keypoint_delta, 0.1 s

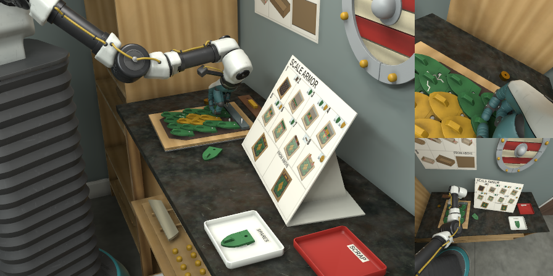R -10 719 1632, -17 98 -5, -28 0 96, 0, tips 18 37 107, 19 55 108, 7 44 64, -10 41 57, -22 41 52. Base. Camera 748, -2 44 90, 100 4 0

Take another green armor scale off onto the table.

R500496499500499500500499500t503522484i505479484m500500499r500500500l500500500 B500500500
